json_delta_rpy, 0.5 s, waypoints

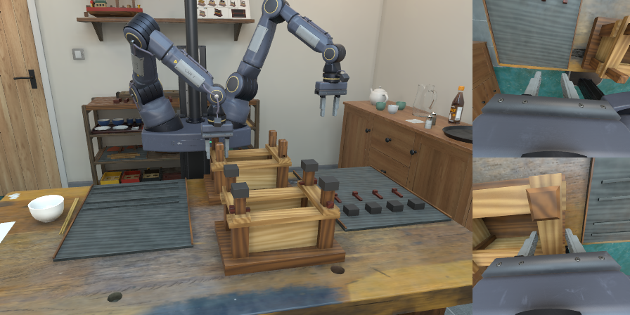R 338 59 150, 0 0 -100, 1 -100 0, 56. L 296 504 281, 0 0 -100, 0 -100 0, 40. Base. Camera 1521 -78 562, -93 16 -34, 17 98 0

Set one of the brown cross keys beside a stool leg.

{"right": {"position": {"x": 0.1, "y": -0.1, "z": 40.6}, "rotation": {"roll": 0.1, "pitch": 0.0, "yaw": -0.1}}, "left": {"position": {"x": 30.0, "y": 10.8, "z": -14.0}, "rotation": {"roll": 1.2, "pitch": 1.1, "yaw": 5.2}, "grip": 0.33}, "base": {"forward": -0.1, "left": 0.1, "turn_left": 0.0}}
